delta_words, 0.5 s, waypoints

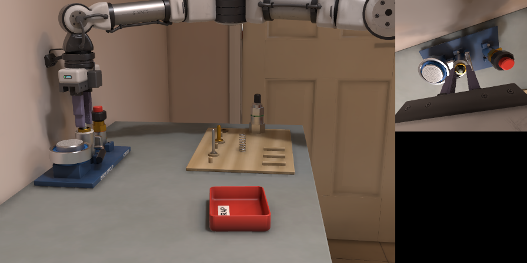R -262 247 1038, 0 100 -1, 22 1 98, 24. Base. Camera 360, 0 26 97, 100 2 0

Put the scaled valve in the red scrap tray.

R down 2 tipaway 0 close 24
